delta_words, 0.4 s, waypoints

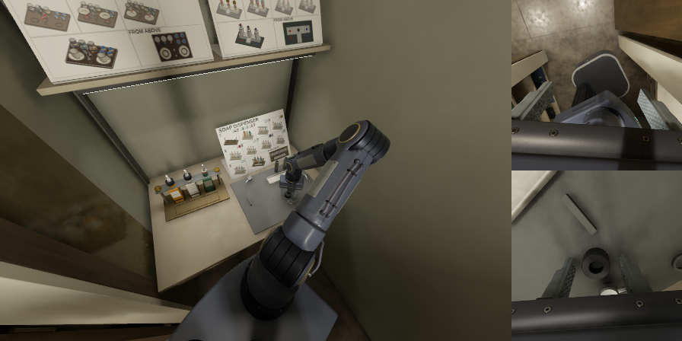R 171 748 502, 0 100 -1, 99 0 -15, 56. L -412 387 -214, 0 100 0, -19 0 98, 110. Base. Head -45 48. Camera 778, 0 75 66, 100 0 0

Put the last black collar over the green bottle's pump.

R left 1 down 2 tipaway 0 close 40 L right 0 tipaway 0 B500500500
